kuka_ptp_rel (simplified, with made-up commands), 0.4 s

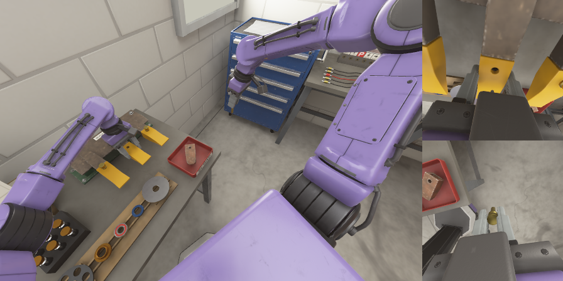R joints 168 33 -11 105 -13 -59 -7, 484 -417 1015, 16 6 -98, 33 -95 0, 18. L joints 81 5 102 50 -57 -117 107, 591 19 896, -13 -6 -99, 40 -92 0, 46. Torso joints 723. Base. Camera 111 -44 1431, 50 -35 -79, -57 -82 0

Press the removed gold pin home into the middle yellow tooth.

R: PTP_REL {A1 0.13, A2 0.05, A3 -0.10, A4 0.07, A5 -0.03, A6 0.01, A7 -0.05}
R: GRIP(0.3)
L: PTP_REL {A1 0.03, A2 0.01, A3 -0.20, A4 0.63, A5 0.42, A6 -0.06, A7 0.61}
L: GRIP(35.5)
